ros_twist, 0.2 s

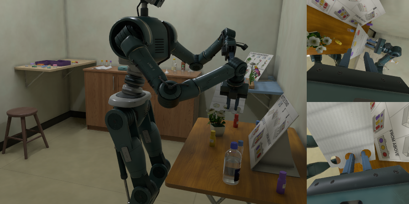R 482 -78 253, -4 42 -90, 100 -1 -5, 21. L 449 167 404, 20 -64 -74, 11 -74 67, 38. Base. Camera 542 -1322 576, -32 91 -25, 94 33 2

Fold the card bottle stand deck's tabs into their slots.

right_twist: {linear: {x: 0.000, y: 0.000, z: 0.000}, angular: {x: 0.00, y: 0.00, z: 0.00}}
right_gripper: {position: 0.000}
left_twist: {linear: {x: -0.001, y: 0.000, z: -0.003}, angular: {x: -0.02, y: 0.00, z: 0.00}}
left_gripper: {position: 0.038}
cmd_vel: {linear: {x: 0.000, y: 0.000}, angular: {z: 0.00}}
